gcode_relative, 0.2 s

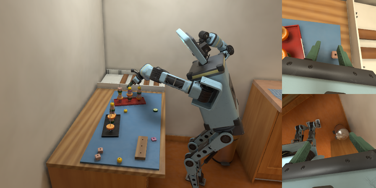R 157 -396 1195, 0 0 -100, 1 -100 0, 110. L 699 -12 988, 70 5 -71, 9 -100 1, 47. Base. Camera 29 1569 1761, 30 -84 -45, -94 -34 2

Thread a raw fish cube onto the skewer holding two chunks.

T2 G91 G1 X4.3 Y-23.0 Z-24.5 A0.0 B0.1 C4.7 S47.2
